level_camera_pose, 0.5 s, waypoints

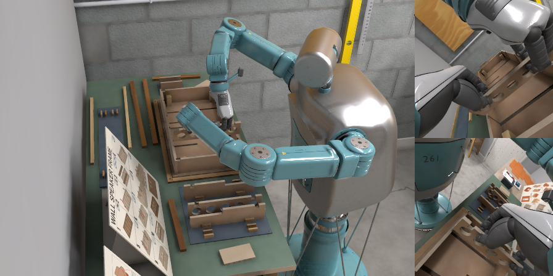R 66 1045 1439, -2 96 26, 18 26 -95, 3, tips 15 38 124, 20 55 125, 4 56 125. L -56 1047 1418, -2 96 27, 18 27 -95, 3, tips 15 -37 124, 21 -55 125, 4 -55 124. Base. Camera 1197, 0 61 79, 100 -1 0
R517761610498596526518526405003t500500500i500500500m500500500 L486762604498596527518527405003t500500500i500500500m500500500 B500500500

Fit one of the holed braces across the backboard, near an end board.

R517764610498596528518528406000t505533483i499478489m501488494 L486765605497596528517528406000t504467483i498524488m500510495
